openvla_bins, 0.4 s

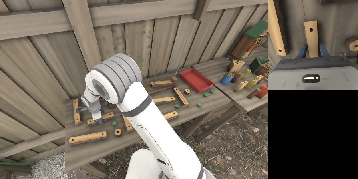R -228 195 754, 0 67 74, -37 -69 62, 44. Base. Head 16 48. Camera 713, 0 -67 -74

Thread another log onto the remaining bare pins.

128 124 123 128 128 128 71 128 128 128 128 128
